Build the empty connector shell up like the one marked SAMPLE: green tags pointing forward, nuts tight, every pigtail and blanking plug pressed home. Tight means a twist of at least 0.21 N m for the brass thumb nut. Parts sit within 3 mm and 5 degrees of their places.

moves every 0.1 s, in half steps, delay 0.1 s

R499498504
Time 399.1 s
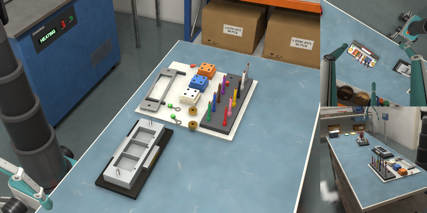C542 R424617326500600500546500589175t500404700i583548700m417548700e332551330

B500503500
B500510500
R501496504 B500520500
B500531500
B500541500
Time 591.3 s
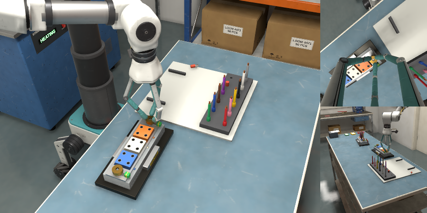C542 R484667428501600500599499488015t500487698i514502698m491512698e395571422

R496504501502578500500
R498504501500556500500t500506498
R500498502500496500500
hold
hold
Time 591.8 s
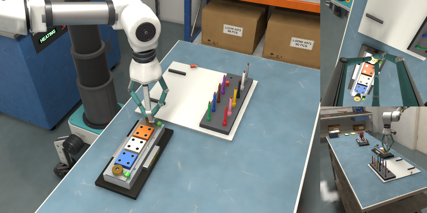C542 R484667428501600501588500452016t500487697i513498697m493514698e395572422

hold
hold
R497496497498484501500i490500497m508489496
R495494497498462501500t500503499i493502498m505491498
R493492494498430501500t500497501i500506501m498495500
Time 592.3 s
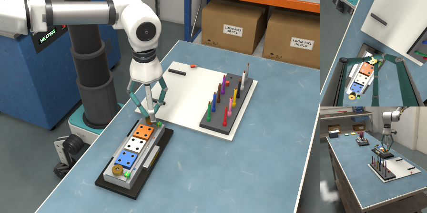C542 R484667429500600500591500458015t500487697i513498697m492514698e395572422

R495494497498412500500t500492502i506509502m492499501
R496498499500428500500i506509501m490500501
R500506502500458500500t500495501i503509501m491500501
R501510502i501504500m496499501
R499510504
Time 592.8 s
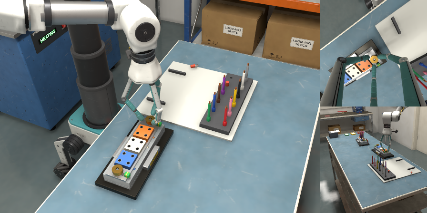C542 R483667427500600500600500503031t500478700i519511700m481511699e395571422

R499506504
hold
hold
hold
Rt500503500i498499500m503499500
Rt500505500i496498500m505497500
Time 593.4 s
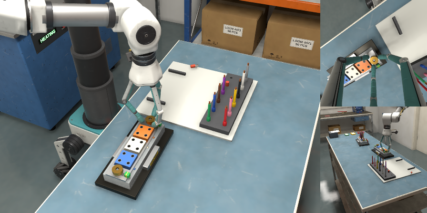C542 R483669428500600500600500503031t500478700i519511699m481511700e395571422

Rt500505500i496498500
Rt500505500i501500500m505497500
Rt500506498i493496498m507496498
Rt500516494i479488492m521488491
Rt500522491i472484488m527484487
Rt500521492
R500496502500502500500
R500496502500508500500t500519493i474486489
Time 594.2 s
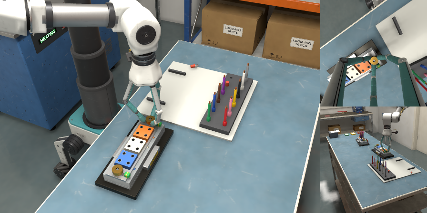C542 R483669428500600500600500503020t500484699i516509699m486508700e395571422

R500496502500516500500
R500496502498520500500
R500496502498522500500
R500496502500524500500i472488489m525483488
R500496502500524500500t500521492i469488487m526481486
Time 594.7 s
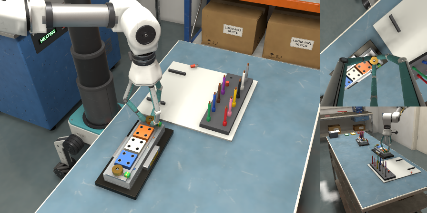C542 R483669428500600499600500491020t500485699i517507699m487510699e395572422

R500496502500524500500t500524491i465487485m529478484
R500496502500524500500t500526489i461486483m532476482
R499496504500524500500t500527488i459486481m533474481e500496498
R501496504500524500500i458488481m532473481
R501494502498520500500t500526489i457489481m531471481
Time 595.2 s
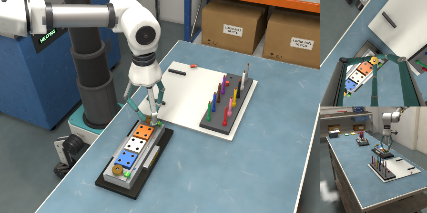C542 R483669428500600500597500474020t500486698i518505699m489512699e395572422

R501494502498514500500
R501496502500510500500i456492481m530469480
R501496502500508500500
R501496502500510500500i455494481m529467480
R501496502500510500500
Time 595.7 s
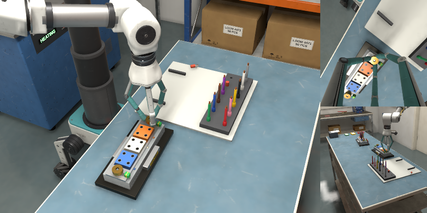C542 R483669428500600500594500466020t500486698i518505699m489512699e395572422

R500498502500500500500t501526490i454496481m528466480
hold
Rt501526490i454497481m528464480
hold
Rt501525490i453498481m527463480
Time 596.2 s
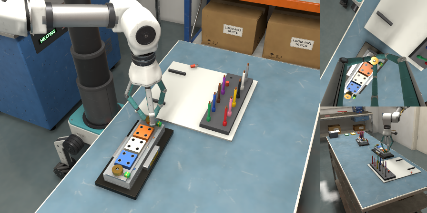C542 R483669428500600500594500466020t500486698i518505699m489512699e395572422

Rt501524490i455496481m529466480
Rt500512496i480494493m515485493
Rt500500501i500499500m501500500
Rt500499500i501501500m499501500
R499498504t500499499i500502500m498501500
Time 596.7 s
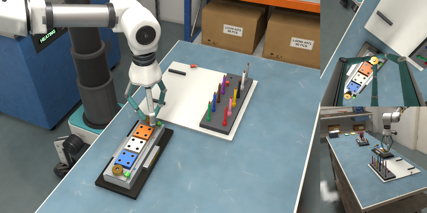C542 R483669428500600500594500466022t500484698i520504699m489512699e395572422

Rt500499499i500502500m498500500
Rt500499500i500502500m498500500
R499492504
R499486504
R500478502
R500472502t500498500i499501500m497499500
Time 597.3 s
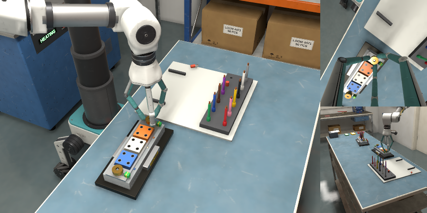C542 R483668428500600500594500465027t500482698i521507699m486514699e395572422

R498474501t500497501i498503500m496498500
hold
Ri499502500m498499500
Rt500499500
hold
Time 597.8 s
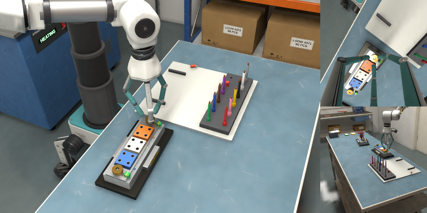C542 R483665428500600500594500465030t500478699i519510699m481511699e394571422

hold
R508486510t500502499i496498499m503498499
R518470519t500509497i488494496m512493496
R546460538500498500500t500502500i496498499m504497499
R576462560t500508498i490494497m510494497
R602470581500496500500t500495502i507504503m493504503
